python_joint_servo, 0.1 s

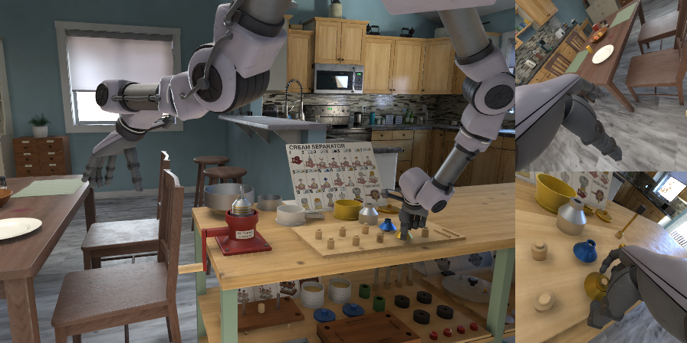R joints -37 28 58 -29 -29 135, 48 -612 825, 7 1 -100, -1 -100 -1, 35, tips 15 12 113, 24 80 114, 5 44 74, -11 40 66, -27 38 59. L joints 34 -19 55 157 54 -167, 642 -27 1046, 0 0 -100, -100 0 0, 96, tips 15 12 123, 26 -105 124, 5 -106 125, -16 -106 122, -40 -102 103. Torso joints 712. Base. Camera -34 564 1241, 45 -87 -19, -89 -46 0
right.servo_j([-0.639, 0.488, 1.007, -0.505, -0.502, 2.352])
right.gripper.move(0.035)
right.move_thumb(0.015, 0.012, 0.113)
right.move_index(0.024, 0.080, 0.114)
right.move_middle(0.005, 0.044, 0.074)
right.move_ring(-0.011, 0.040, 0.066)
right.move_little(-0.027, 0.038, 0.059)
left.servo_j([0.587, -0.324, 0.957, 2.735, 0.936, -2.911])
left.gripper.move(0.096)
left.move_thumb(0.015, 0.012, 0.123)
left.move_index(0.026, -0.105, 0.124)
left.move_middle(0.005, -0.106, 0.125)
left.move_ring(-0.016, -0.106, 0.122)
left.move_little(-0.040, -0.102, 0.103)
torso.move(0.712)
base.move(0.000, 0.000, 0.000)

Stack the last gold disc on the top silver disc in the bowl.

right.servo_j([-0.627, 0.483, 0.987, -0.519, -0.493, 2.361])
right.gripper.move(0.028)
right.move_thumb(0.016, 0.017, 0.108)
right.move_index(0.024, 0.076, 0.109)
right.move_little(-0.027, 0.038, 0.060)
left.servo_j([0.588, -0.324, 0.956, 2.736, 0.936, -2.911])
